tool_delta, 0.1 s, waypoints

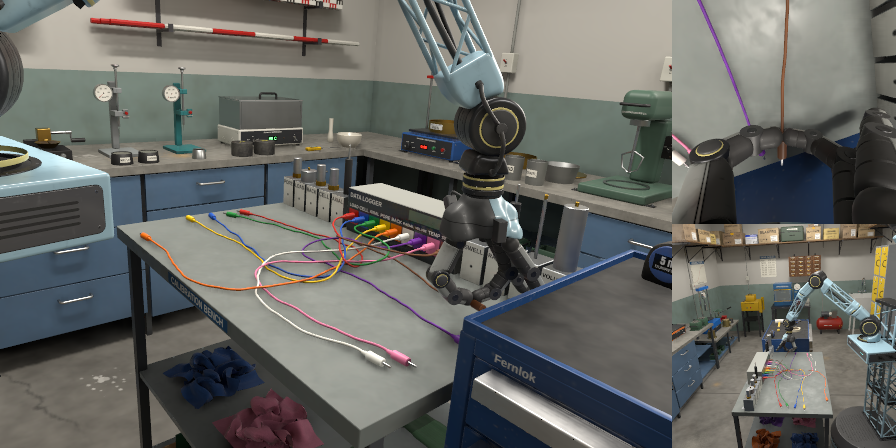R 236 346 749, 5 100 1, 97 -5 24, 0, tips 0 -14 158, 30 110 169, 0 8 160, -30 109 169. Base. Camera 1242, 2 29 96, 100 -6 0

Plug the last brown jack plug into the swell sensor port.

R509495481496502477500t500502499i500507495m500496498r500502498 B500500500
